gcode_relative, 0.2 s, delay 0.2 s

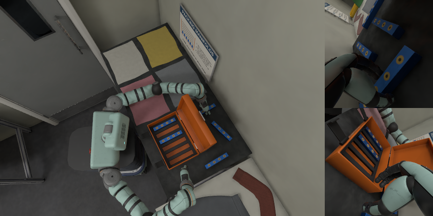R 577 -234 162, 26 3 -97, -14 99 0, 44, tips 13 11 105, 18 68 105, 3 68 106. L 743 172 25, 16 7 -99, -45 89 -1, 41, tips 12 -13 104, 18 -66 105, 3 -67 105. Base. Camera 524 -245 1319, -5 33 -94, 100 -6 -7

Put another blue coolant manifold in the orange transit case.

T1 G91 G1 X0.0 Y0.0 Z0.0 A0.0 B0.0 C0.0 S43.4
T2 G91 G1 X0.0 Y0.0 Z0.0 A0.0 B0.0 C0.0 S33.1
T2 M100 (thumb) 0.1 -5.2 0.0
T2 M100 (index) 0.0 5.3 0.0
T2 M100 (middle) 0.0 5.3 0.0
